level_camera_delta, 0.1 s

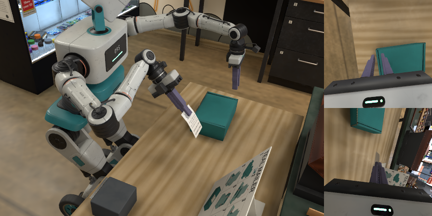R 123 730 955, 64 71 -29, 65 -70 -29, 0. L 376 783 1248, 13 99 -5, -40 0 -92, 24. Base. Camera 939, 2 60 80, 100 -4 0

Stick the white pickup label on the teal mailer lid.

R537500551500499500500 L500500500500500500500 B500500500
